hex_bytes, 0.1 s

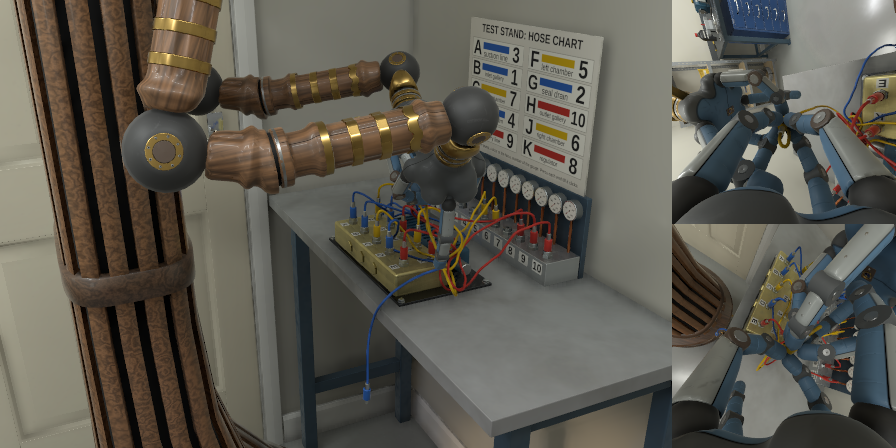R 153 433 1158, -9 70 70, 99 0 13, 0, tips 0 -9 162, 115 0 178, 0 10 162, -114 0 178. L 151 409 1180, 11 56 -82, -75 59 30, 9, tips 0 13 178, 14 -1 179, -1 -15 179, -14 3 179. Camera 1485, -1 38 93, 100 3 0

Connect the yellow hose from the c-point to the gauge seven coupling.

7E18047F5800800800FD18007F080280080080080080E801800800800800800800800800800FFF800800800800800800800800800800800800
